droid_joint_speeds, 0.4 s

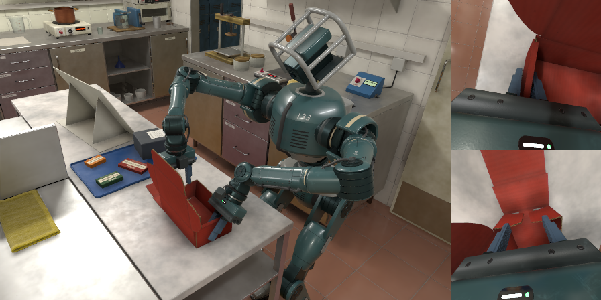R joints 110 25 -110 85 -69 78 -35, 511 -100 81, 1 5 -100, -100 1 -1, 65. L joints 103 33 -114 112 -126 65 -90, 530 109 29, 61 -2 -79, -3 -100 1, 18. Torso joints 342. Base. Camera 978 723 751, -54 -68 -50, -79 61 3

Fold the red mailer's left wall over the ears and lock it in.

[0.00, 0.00, 0.00, 0.01, 0.00, -0.01, 0.01, 0.39, -0.02, -0.01, -0.01, -0.01, -0.03, 0.00, 0.00, 0.86, 0.002, 0.000, 0.000, 0.000]
